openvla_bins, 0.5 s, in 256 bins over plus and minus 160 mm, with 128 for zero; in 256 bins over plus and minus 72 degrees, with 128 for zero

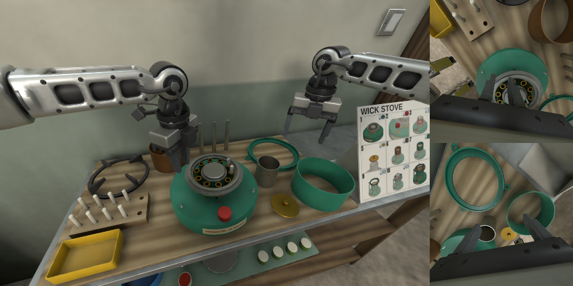R 274 -24 505, 0 82 58, 89 26 -36, 90. L -87 53 424, 0 81 58, 46 -52 72, 26. Base. Camera 454, 0 -82 -58

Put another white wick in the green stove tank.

128 128 128 128 128 128 209 39 147 128 128 128 128 59 128 128 128
